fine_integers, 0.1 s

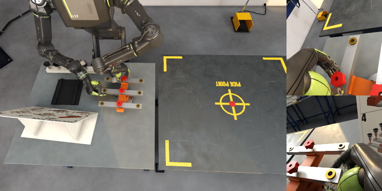R 431 107 81, 2 84 -54, 100 -3 -1, 13, tips 16 26 124, 17 65 125, 6 45 63, -10 43 56, -22 42 51. L 347 217 108, -1 0 -100, 66 -75 0, 24, tips 15 -27 124, 24 -68 126, 7 -65 125, -10 -42 56, -22 -41 51. Base. Camera 898 384 965, -45 -4 -89, -4 100 -3
43088,10718,8111,-16496,-15894,-8932,1338,1608,2642,12356,1671,6460,12497,635,4500,6254,-1046,4298,5564,-2183,4153,5117,34671,21662,10795,-29423,-11003,92,2426,1458,-2737,12407,2353,-6820,12561,652,-6505,12511,-1001,-4215,5636,-2176,-4103,5122,0,0,0

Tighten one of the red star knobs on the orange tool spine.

43096,10701,8109,-16419,-15952,-8874,26,1964,6033,10941,2085,3250,10987,635,4502,6245,-1070,4329,5516,-2092,4058,5194,34945,21579,10800,-29530,-10903,-70,950,1724,-4639,11823,2195,-5552,12237,621,-5626,12179,-1029,-4163,5648,-2138,-4104,5113,14,-1,-6
